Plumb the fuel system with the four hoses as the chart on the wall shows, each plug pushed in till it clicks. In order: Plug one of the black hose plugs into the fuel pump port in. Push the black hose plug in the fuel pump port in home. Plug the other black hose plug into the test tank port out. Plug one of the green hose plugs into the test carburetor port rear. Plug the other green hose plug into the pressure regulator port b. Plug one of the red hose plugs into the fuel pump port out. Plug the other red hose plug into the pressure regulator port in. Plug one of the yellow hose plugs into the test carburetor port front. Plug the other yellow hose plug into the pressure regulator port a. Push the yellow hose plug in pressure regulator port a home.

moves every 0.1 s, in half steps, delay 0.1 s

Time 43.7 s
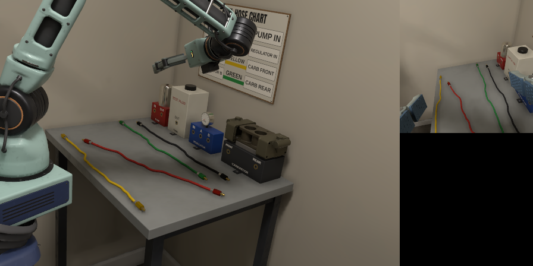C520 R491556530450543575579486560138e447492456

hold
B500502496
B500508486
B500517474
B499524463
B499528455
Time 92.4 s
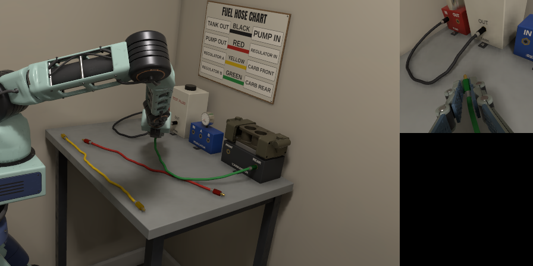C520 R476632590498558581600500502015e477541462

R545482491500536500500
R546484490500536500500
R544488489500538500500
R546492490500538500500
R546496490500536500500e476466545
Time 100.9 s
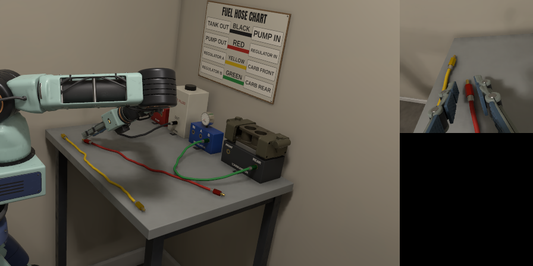C520 R417638583430559540550500587032e482561475

R500524500
hold
hold
hold
R500500500500500500468
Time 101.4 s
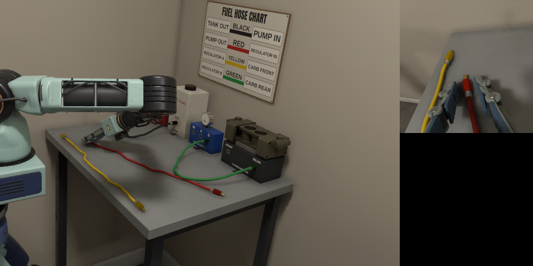C520 R417643583430559541551500586032e483565476

hold
hold
hold
hold
hold
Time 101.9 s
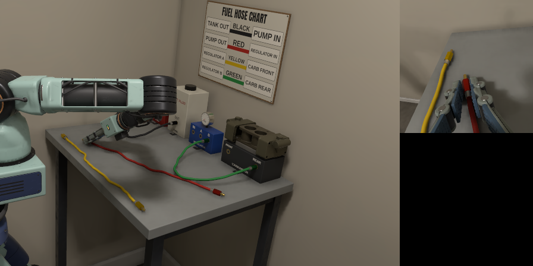C520 R417643583430559541551500586015e483565476

R498484503500502500500
R494458508500508500500
R485448516500516500500
R475456529500528500500
R470470540500534500500
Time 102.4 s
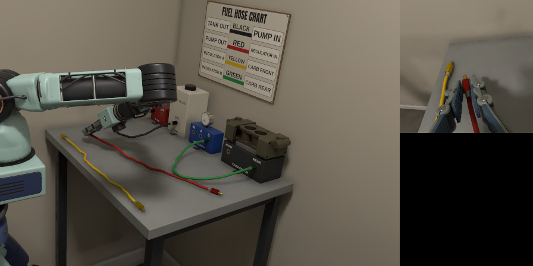C520 R415634586434559547558500581015e482558475

R468482541500538500500
R471490538502538501500
R469494537502538501500
R471496538500538500500
R474496538500540500500
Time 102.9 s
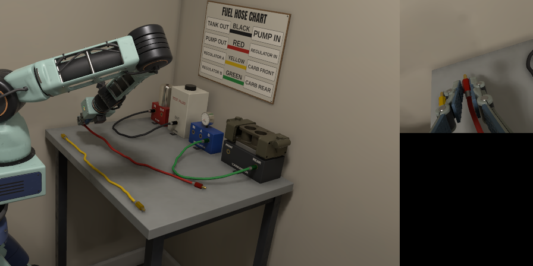C520 R407631597454559567583501556015e475540485

R481494538500540500500
R487494540500538500500e423438580
R496494542500538497500e422448576
R504494544500538497500e429464566
R513496545500540500500e436476560
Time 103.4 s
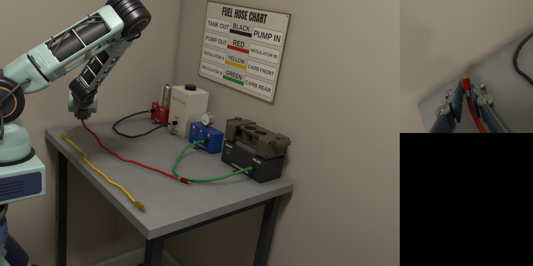C520 R403629608482559579597500523015e457523506

R522498547500540500500e440484555
R531496549500538500500
R541496549500538500500
R551498549500538500500
R559500551500538500500
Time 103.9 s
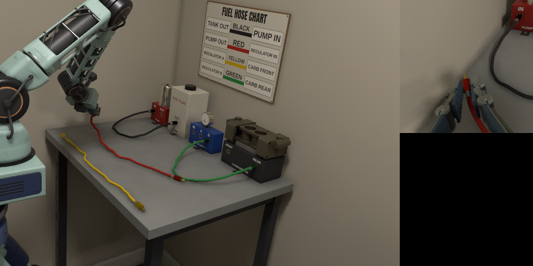C520 R412628621511559580599500486015e443520520

R570500554500538500500
R577500554500540500500
R579500555500538500500
R581500555500538500500
R584500552500538500500
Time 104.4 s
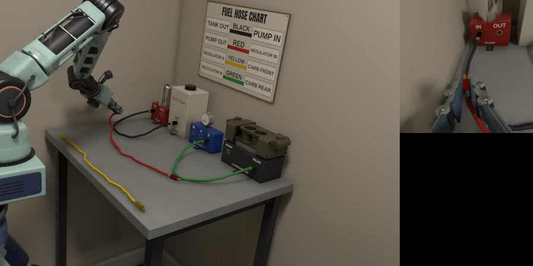C520 R432629635539559571588500452015e436524530

R583502549500536500500
R584506545500532500500
R580510537500528500500
R572512525501522498500
R561512516501518498500
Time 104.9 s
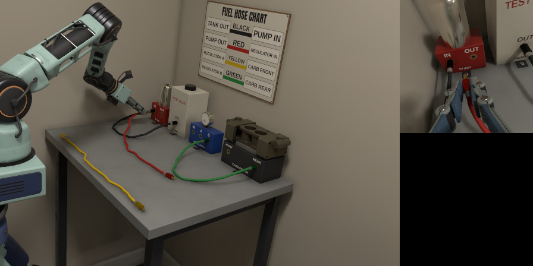C520 R455630646559559555569500427015e433535539

R543510510501512498500
R519506505
hold
hold
R509500505499502502500
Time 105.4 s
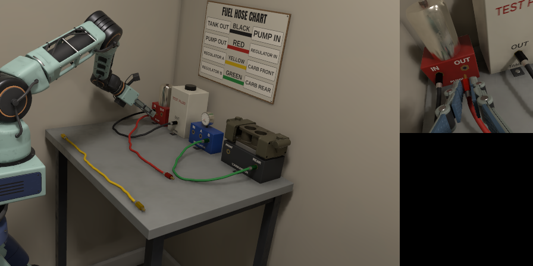C520 R462632648563558551563500423015e433541541

R520502510
R520502513
R517500511502500501500
R514498511
R514498511
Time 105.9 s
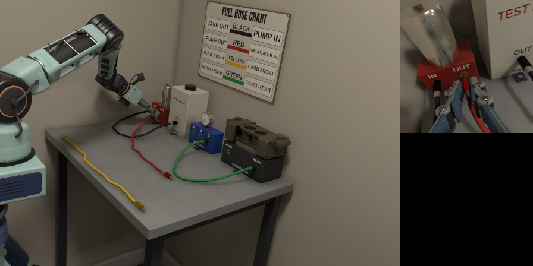C520 R466632651563559550562500422015e434543542

R514498511
R516498512503500500500
R516498512511500506500
R517496511519500512500
R520496510523500515500
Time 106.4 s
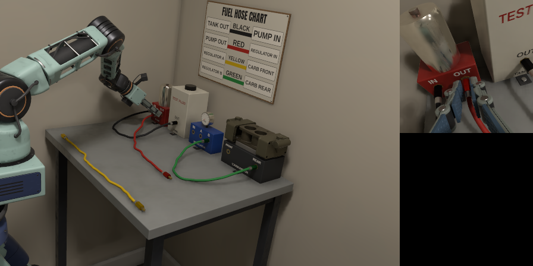C520 R468632652560560553562506422015e435544542

R521496511523500515500
R523496513522500514500
R523496513520500510500
R520496510515502507500
R515494509510502503500
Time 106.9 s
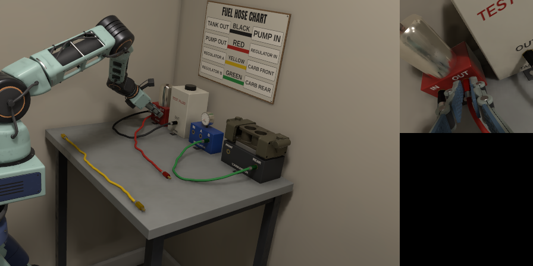C520 R469633652551558563560529425015e443542536

R510496507
R503496502
R500498500
R500498497
hold
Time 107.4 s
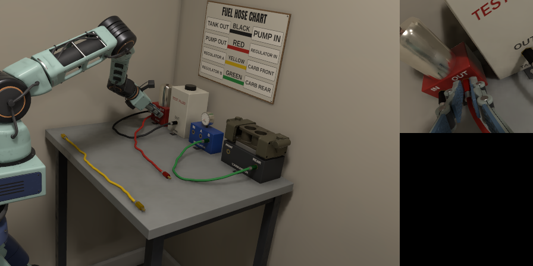C520 R469633652551556565559531426015e444542535

hold
R498498499500500500517
hold
hold
hold
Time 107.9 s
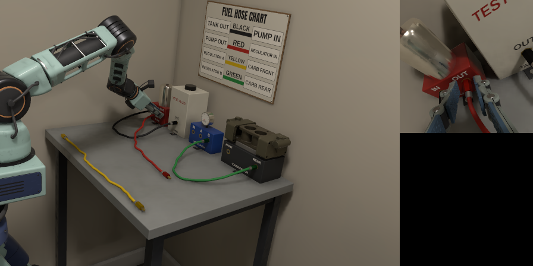C520 R469632652551556565560531426032e444542535

R494492495495502496500
R484478485489504491500
R478464470484506485500
R478458453481514483500
R490466434481524485500
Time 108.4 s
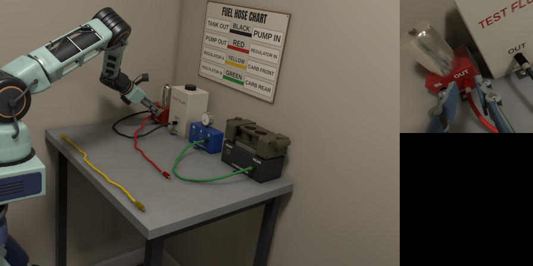C520 R466627647558557558559520421032e440537535

R505480418486532492500
R518492411490538497500
R524496410491540498500
R524498410491540498500
R525496408491540498500
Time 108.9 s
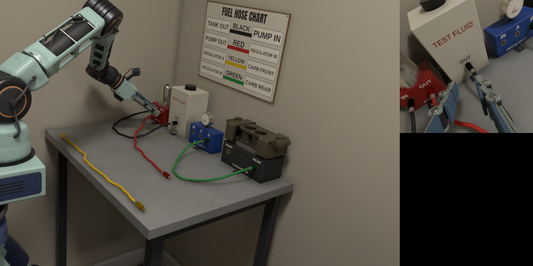C520 R468622625575559531532508406032e434529534

R523498407493540500500
R523498407494540498500
R523500407494540498500
R523502404494540501500
R524504403496540502500
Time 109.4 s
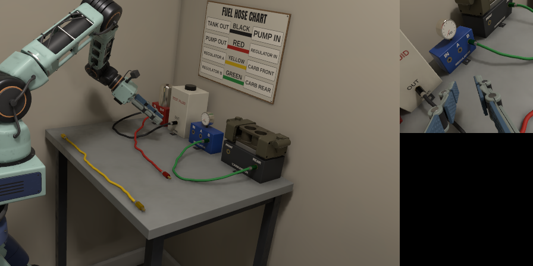C520 R474621599581559499497503400032e434526532

R524506400497540500500
R525508398496540499500e524502485
R525508398497540500500
R524510400499540502500
R524510400499540502500
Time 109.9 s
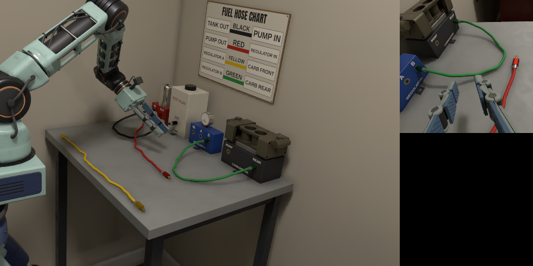C520 R480623572575559470462501407032e439524528

R524514400499540502500
R522514399499540502500
R519516406499540502500e532506474
R518522421500538500500
R513528447500532500500
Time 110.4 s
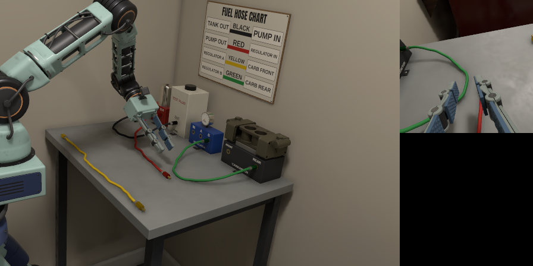C520 R486627546558560445431500427032e446523521

R504530475499524502500
R499524494499516502500
hold
R500502500
hold
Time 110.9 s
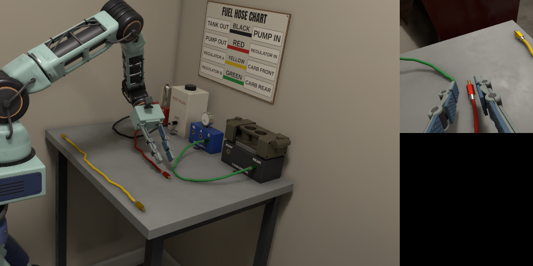C520 R487632541548560436421499439032e450529521

hold
R505522494501500498500
R508544486
R507548488
R502540494
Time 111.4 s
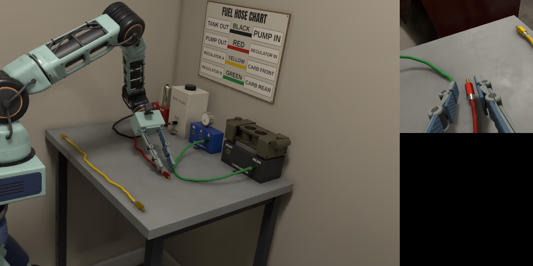C520 R488638539549559436421500439032e451532522

R500522500
hold
hold
hold
R500500500500500500468
hold
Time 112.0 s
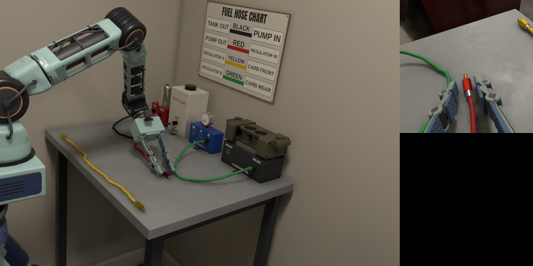C520 R488642538549560436421500439032e452535524

hold
hold
hold
hold
R500486500500498500500
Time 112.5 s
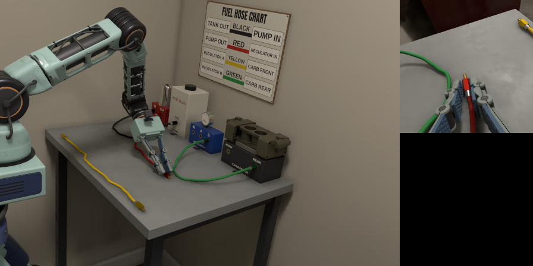C520 R488642538549559436421500439015e452535524

R500462500500494500500e496470482
R500446510500486500500
R502446527499476502500
R503460542499468502500
R505474549500464500500
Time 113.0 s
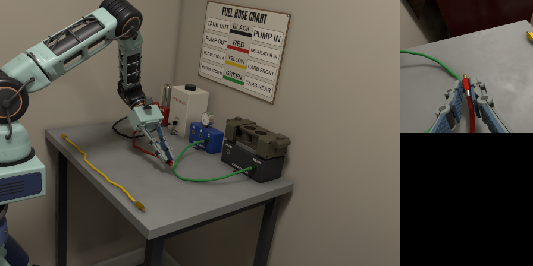C520 R489631542557560444430500429015e450527520

R504482551500464500500
R504484551500464500500
R504484551501464498500
R502486550501464498500
R501488551500464500500e495486491
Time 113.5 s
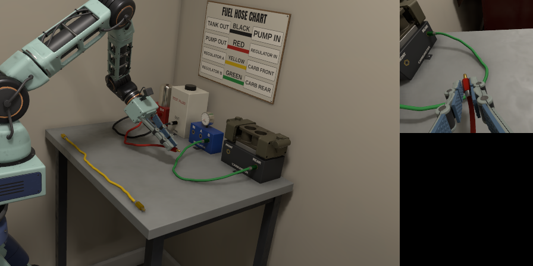C520 R490626556573560467458500409015e445521519

R504490554500464500500
R505494552500464500500
R503496552500464500500
R503496552500464500500
R504498554502464501500
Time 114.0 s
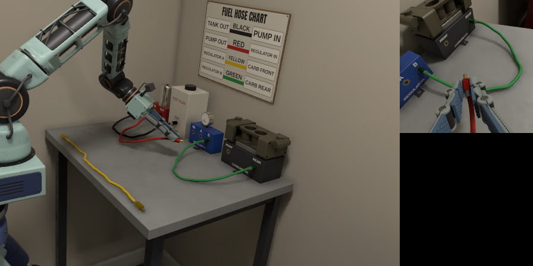C520 R491625571580560492491499400015e443518517

R504502554502464501500
R503506555500462500500
R503508555501462498500
R503510555503464500500
R503510555502464501500
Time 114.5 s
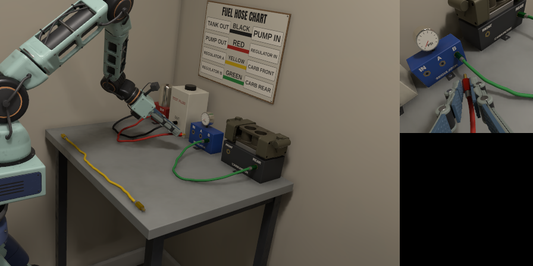C520 R492626586578560520525500403015e444517515

R503510555500464500500
R508512552500464500500
R514516551502464501500
R520516543502470501500
R524518531500476500500
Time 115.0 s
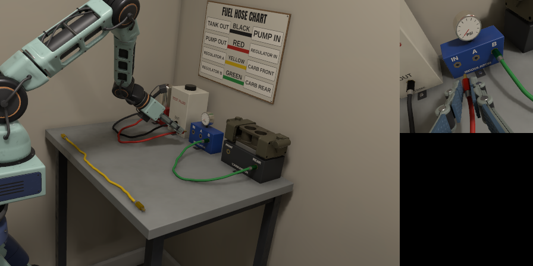C520 R494630601567560544555500417015e448519513

R518512519500484500500
R510506507
hold
hold
R501500498
hold
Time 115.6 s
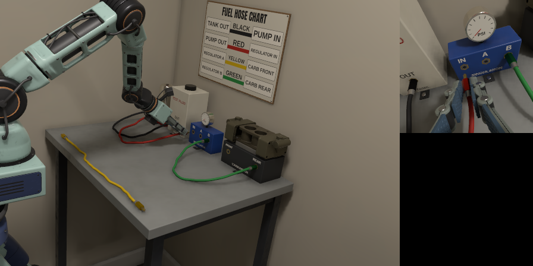C520 R497632604562560550563500422015e452522512

hold
R511500506
R519502512502498501500
R517502513
R514500511
R514500511
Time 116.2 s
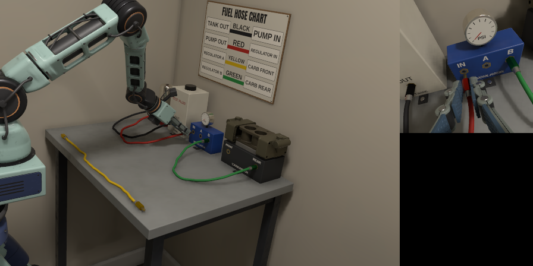C520 R501632606561560551564500423015e454524512

R513500513
R513498513
R516498512503500500500
R516498512511500506500
R517496511519500512500
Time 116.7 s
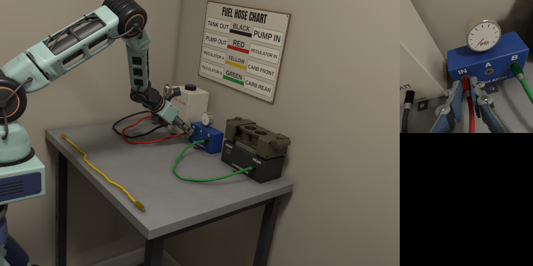C520 R503632608561561551563501423015e454525513

R520496510522500514500
R521496511522500514500
R523496513523500513500
R521496511521502511500
R519494512515502507500
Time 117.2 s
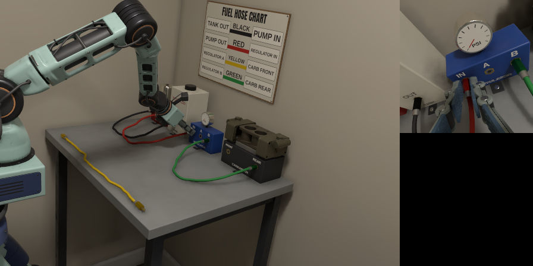C520 R505632609551560562562524425015e463529502

R516494512509502502500
R510496507
R505496504
R502498501
R500498500
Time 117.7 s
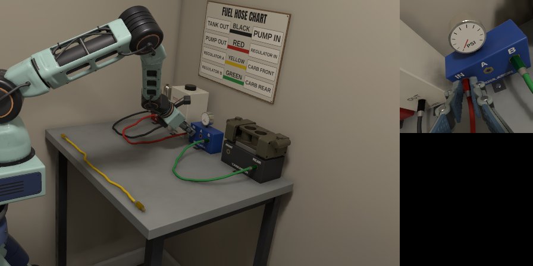C520 R505632608549558565561531427015e467532498

R498498499
hold
hold
R498498499500500500517
hold
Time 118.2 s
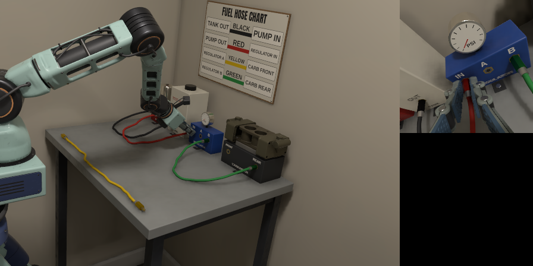C520 R505632608550557565561531427015e467532498

hold
hold
hold
hold
R495492496497502498500
R485478486490502490500
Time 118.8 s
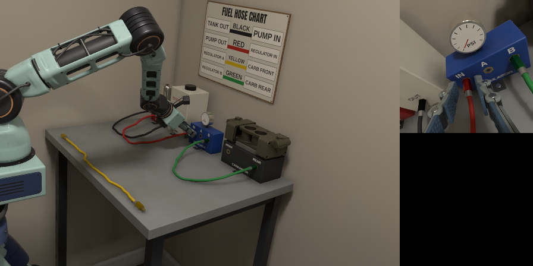C520 R505632608550557565560531427032e467532498

R473464469484506485500
R465460450481514483500
R468466430481524485500
R473480414485532491500
R480490404490538497500
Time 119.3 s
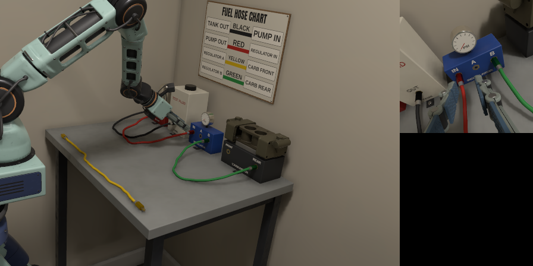C520 R497623595565558549553512416032e454517502

R482496403491540498500
R480496401493540500500
R480498401493540500500
R480498401493540500500
R478498400493540500500
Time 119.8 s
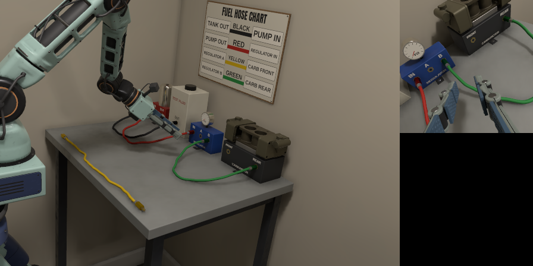C520 R492621568578559520521506402032e445509502

R480500399494540501500
R478502395494540501500
R476504396494538501500
R478506395494540501500e499496494
R478508395496540502500e505498491
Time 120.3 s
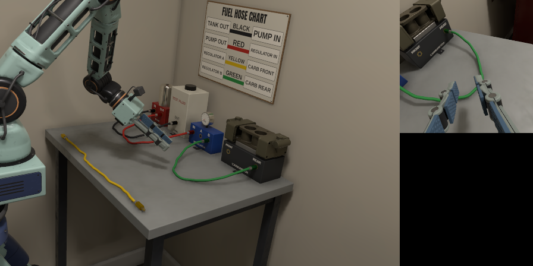C520 R485621541579560490486502401032e441505502

R476510391499540502500e503498490
R476510391499540502500
R476512391499540502500
R477514392499540502500
R478514395499540502500
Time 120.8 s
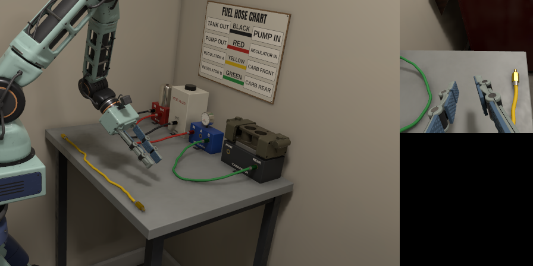C520 R478624511570560462451501413032e441504498

R479516409500536503500e516504482
R484518429500532503500e505504496
R487522442499530502500e469494534
R488526466499526502500e447494563
R493526487502520501500e457504563
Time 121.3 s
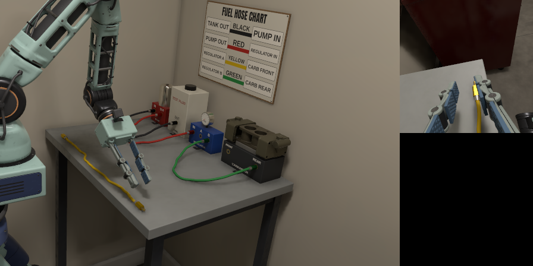C520 R474629490554561442427500432032e440503498

R497518498502512501500e479506537
hold
R500500500
hold
R500502500
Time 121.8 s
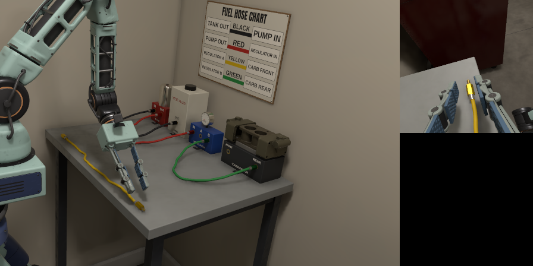C520 R473632489549562439422500437032e434504507

R503522492e474510543
R508542486499498502500e441524586
R506544492e430536598
R501538498e438540584
R500524500e460528552
